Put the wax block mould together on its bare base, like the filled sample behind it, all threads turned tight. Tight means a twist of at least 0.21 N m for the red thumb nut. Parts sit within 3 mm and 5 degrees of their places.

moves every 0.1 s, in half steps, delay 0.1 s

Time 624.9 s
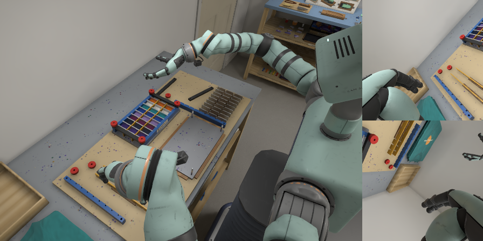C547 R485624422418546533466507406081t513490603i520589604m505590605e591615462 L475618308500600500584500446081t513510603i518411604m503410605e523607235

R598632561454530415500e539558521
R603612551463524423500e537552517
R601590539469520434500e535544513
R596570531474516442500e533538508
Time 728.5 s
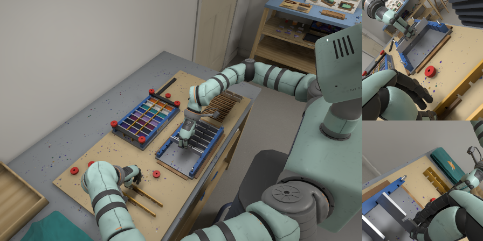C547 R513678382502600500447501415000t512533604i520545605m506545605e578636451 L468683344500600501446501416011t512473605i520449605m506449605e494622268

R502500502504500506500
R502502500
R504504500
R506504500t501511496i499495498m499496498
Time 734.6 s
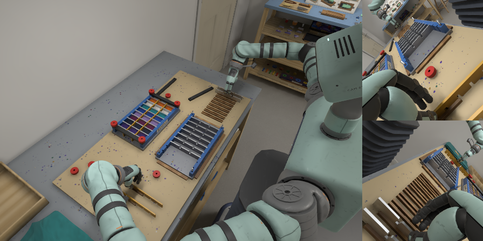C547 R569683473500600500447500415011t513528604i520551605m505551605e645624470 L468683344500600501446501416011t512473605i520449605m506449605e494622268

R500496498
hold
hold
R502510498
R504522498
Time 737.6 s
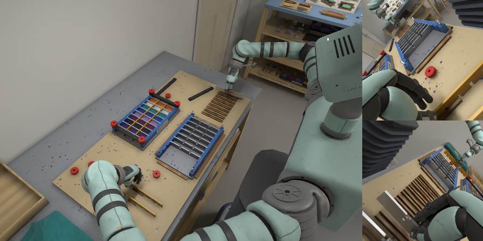C547 R568678471500600500447500415000t513533604i520545605m506546605e646621470 L468683344500600501446501416011t512473605i520449605m506449605e494622268

R459458429
R452482418
R448494414e455514507
R448500412
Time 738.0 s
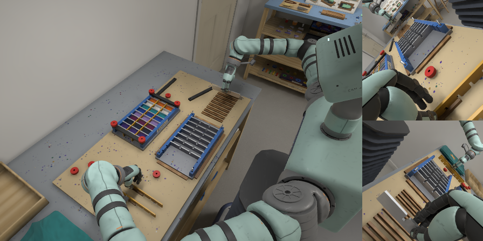C547 R558671456500600500447501415000t513533604i520545605m506546605e639622471 L468683344500600501446501416011t512473605i520449605m506449605e494622268

R450502412
R450502414
R450500414
R450500412
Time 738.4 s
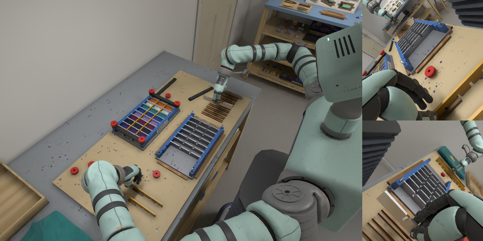C547 R546671437501600500447501415000t513533604i520545605m506546605e625627471 L468683344500600501446501416011t512473605i520449605m506449605e494622268

R448500412
R450502414
R450502414
R450500414
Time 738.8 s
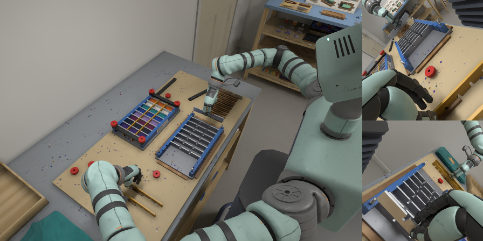C547 R534672418501600500447501415000t513533604i520545605m506546605e608631468 L468683344500600501446501416011t512473605i520449605m506449605e494622268

R450500414t502510497m499495498
R450502414
R450502414
R450500414
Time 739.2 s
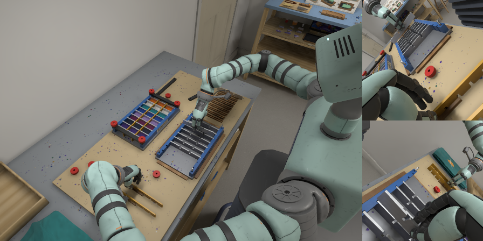C547 R522673398501600500447501415000t513533604i520545605m505546605e589633460 L468683344500600501446501416011t512473605i520449605m506449605e494622268

R450500416
R454504420
R464512437
R477520460
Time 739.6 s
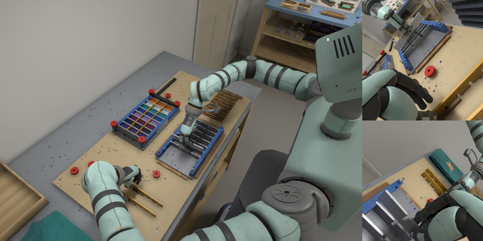C547 R511675380501600500447501415000t513533604i520545605m505546605e575634448 L468683344500600501446501416011t512473605i520449605m506449605e494622268

R491514483
hold
hold
hold
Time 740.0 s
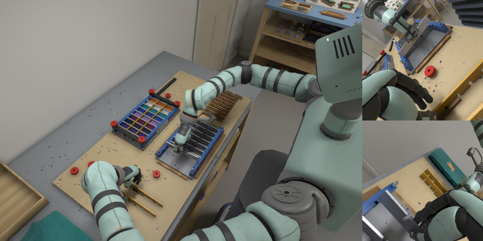C547 R509677377500600500447500415000t513533604i520545605m505546605e573636446 L468683344500600501446501416011t512473605i520449605m506449605e494622268

hold
hold
hold
R504496502
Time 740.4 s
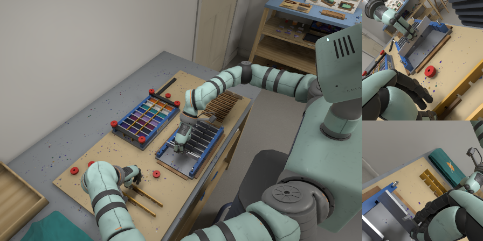C547 R509677377500600500447500415000t513533604i520545605m505546605e573636446 L468683344500600501446501416011t512473605i520449605m506449605e494622268

hold
hold
hold
R502500500500500504500
R502500500499500510500
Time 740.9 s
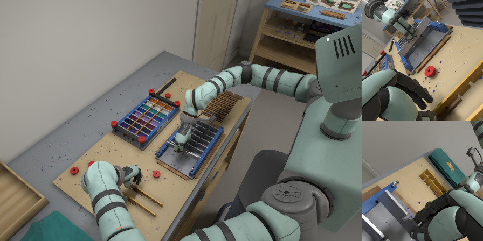C547 R509678377499600500447500415000t513533604i520545605m505546605e574636447 L468683344500600501446501416011t512473605i520449605m506449605e494622268

R504500500499500512500
R504500500501500510500
R504498500503500508500
R502496500503500508500
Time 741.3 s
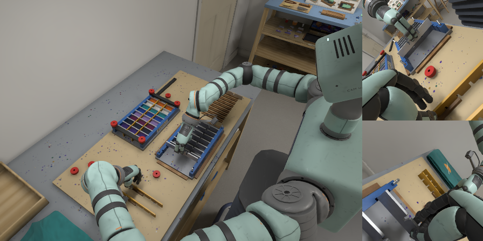C547 R509678377491600501447496415000t513533604i520545605m505546605e575638448 L468683344500600501446501416011t512473605i520449605m506449605e494622268

R502498502
R504504500
R506504498
R506502498
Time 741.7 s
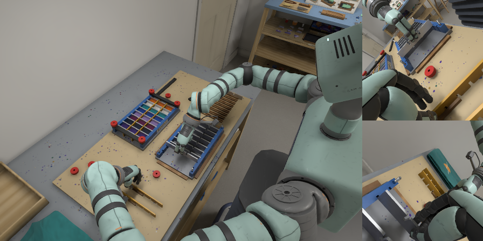C547 R509679377489599502447496415000t513533604i520545605m505546605e576639448 L468683344500600501446501416011t512473605i520449605m506449605e494622268

R504502500498500498500
R502504500498500496500
R502502500498500496500
hold
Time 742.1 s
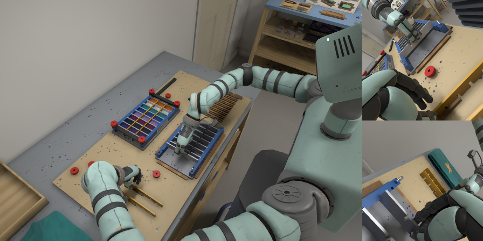C547 R509680377492600501447496415000t513533604i520545605m505546605e576639448 L468683344500600501446501416011t512473605i520449605m506449605e494622268

hold
R502508502
R502520502
R502520500
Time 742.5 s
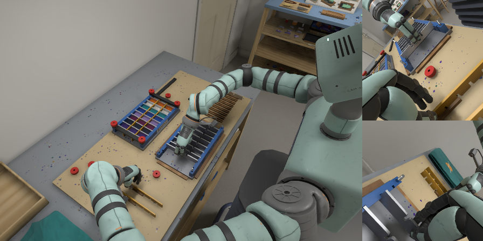C547 R509684377492600500447496415000t513533604i520545605m505546605e576641447 L468683344500600501446501416011t512473605i520449605m506449605e494622268

R502512500
R502504500500500500500
R504500500
hold
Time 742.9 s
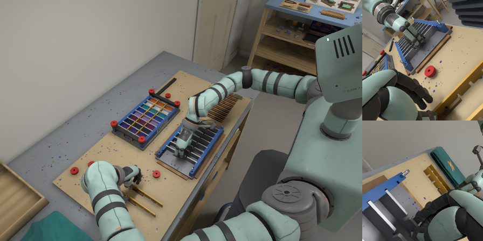C547 R509685377492600500447496415000t513533604i520545605m505546605e576642447 L468683344500600501446501416011t512473605i520449605m506449605e494622268

hold
Rt501507497i499496498m500497498
Rt500503499i500499499m500499499
Rt500499500i500501500m500501500
Rt500499500i500501500m500501500
Rt500498500i500502500m500502500
Rt500498500i500502500m500503500
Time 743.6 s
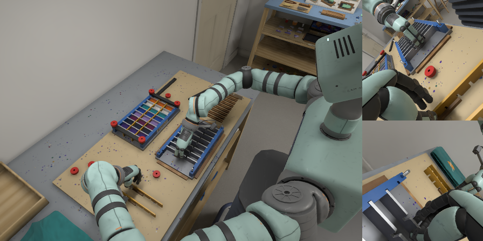C547 R509685377492600500447496415004t512531604i520547605m505547605e576642447 L468683344500600501446501416011t512473605i520449605m506449605e494622268

Rt500496500i500504500m500504500
Rt500497500m500502500
Rm500501500
hold
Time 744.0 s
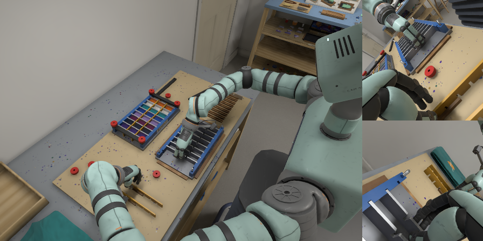C547 R509685377492600500447496415010t512528604i520551605m505550605e576642447 L468683344500600501446501416011t512473605i520449605m506449605e494622268

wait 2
R506468504 L502508500
R511442515 L502520500
R529446542 L504520502
R545464569500500498500 L504514502
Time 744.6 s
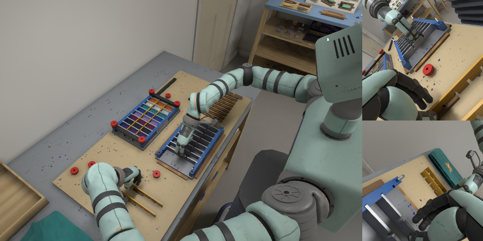C547 R510678379492600500447496415010t512528604i520551605m505551605e579637452 L468686344500600501446501416011t512473605i520449605m506449605e494624269

R554482584
R556496586498500498500 L504498500
R558502588498500496500
R558504588500500496500
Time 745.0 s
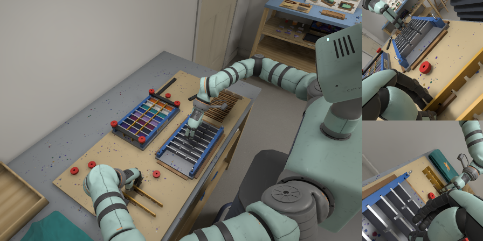C547 R523675400493600500447496415010t512528604i520551605m505551605e596635463 L468688344500600501446501416011t512473605i520449605m506449605e494624269

R556506588
R556506588500500496500
R556504588
R556504590
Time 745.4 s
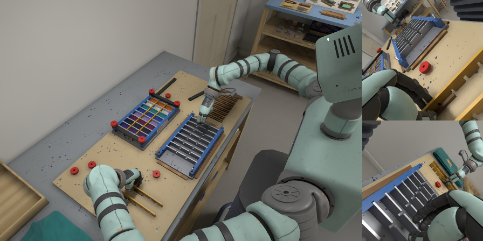C547 R535676419495600500447497415010t512528604i520551605m505551605e615633470 L468688344500600501446501416011t512473605i520449605m506449605e494624268

R558504588500500498500
R558504588500500496500
R556504588
R554504588
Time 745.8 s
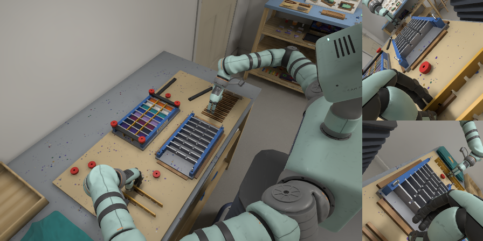C547 R546677436496600500447498415010t512528604i520551605m505551605e631629471 L468688344500600501446501416011t512473605i520449605m506449605e494624269

R556502586500500496500
R556502586
R554504586
R554504586502500496500e528480496
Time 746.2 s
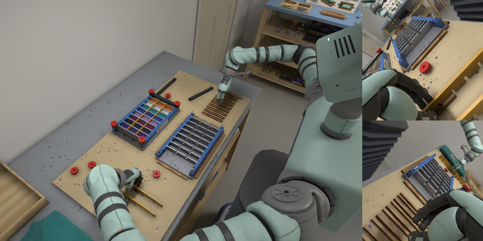C547 R559679456498600499447498415010t512528604i520551605m505551605e642625470 L468688344500600501446501416011t512473605i520449605m506449605e494625269

R556502586
R552504584
R542514563500500498500
R527520540
